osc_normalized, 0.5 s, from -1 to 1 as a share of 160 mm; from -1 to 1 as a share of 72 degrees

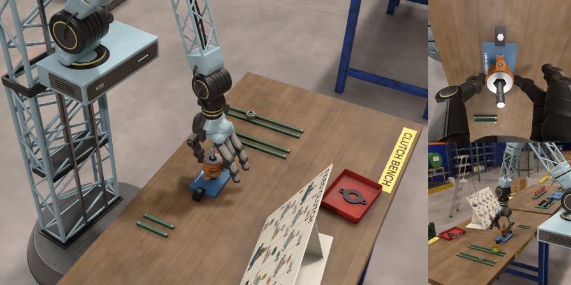R 561 -1 81, 2 0 -100, 99 11 2, 52, tips 0 -38 176, 30 95 177, 0 37 178, -30 95 176. Base. Camera 1298 -1072 1256, -43 63 -65, 82 58 1

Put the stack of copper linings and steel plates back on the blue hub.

[0.005, -0.002, -0.073, 0.000, 0.000, 0.000, 0.52, 0.000, 0.000, 0.000, 0.000, 0.000, 0.000, 0.000, 0.000, 0.000, 0.000, 0.000, 0.000, 0.000, 0.000, 0.000]
